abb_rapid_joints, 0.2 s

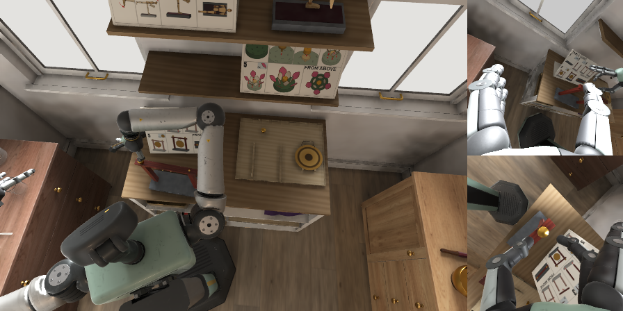R joints 124 28 -107 106 -66 31 155, 495 -48 383, -2 24 -97, 95 30 6, 38, tips 0 -29 145, 23 102 130, 0 27 146, -23 102 129. L joints 70 95 -41 118 -58 23 -147, 521 364 505, 64 -51 -58, -31 -85 42, 126, tips 0 76 145, 23 -74 147, 0 -74 147, -23 -74 147. Torso joints 815. Base. Camera -118 -252 1479, 36 -16 -92, -41 -91 0
T_ROB_R: MoveAbsJ [123.7,28.4,-107.3,106.5,-65.8,31.3,155.2], vmax, fine, tool0;
T_ROB_R: g_MoveTo 37.9;
T_ROB_R: Set_thumb [0.0,-28.5,145.2];
T_ROB_R: Set_index [23.0,101.5,130.2];
T_ROB_R: Set_middle [0.0,27.0,146.4];
T_ROB_R: Set_ring [-23.0,102.1,129.3];
T_ROB_L: MoveAbsJ [70.5,95.1,-41.0,118.4,-58.1,23.3,-147.1], vmax, fine, tool0;
T_ROB_L: g_MoveTo 126.1;
T_ROB_L: Set_thumb [0.0,75.7,144.9];
T_ROB_L: Set_index [23.0,-74.0,146.6];
T_ROB_L: Set_middle [0.0,-74.0,146.6];
T_ROB_L: Set_ring [-23.0,-74.0,146.6];
Set_torso [814.6];
Set_base [0.0,0.0,0.0];

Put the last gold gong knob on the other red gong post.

T_ROB_R: MoveAbsJ [123.7,27.4,-109.3,101.5,-66.0,35.4,145.0], vmax, fine, tool0;
T_ROB_R: g_MoveTo 38.0;
T_ROB_R: Set_thumb [0.0,-28.7,144.8];
T_ROB_R: Set_index [23.0,102.4,129.5];
T_ROB_R: Set_middle [0.0,27.4,145.6];
T_ROB_R: Set_ring [-23.0,101.9,129.5];
T_ROB_L: MoveAbsJ [70.3,95.4,-41.3,118.0,-57.7,23.7,-147.5], vmax, fine, tool0;
T_ROB_L: Set_index [23.0,-74.1,146.5];
T_ROB_L: Set_middle [0.0,-74.1,146.5];
T_ROB_L: Set_ring [-23.0,-74.1,146.5];
Set_base [0.0,-0.1,0.0];
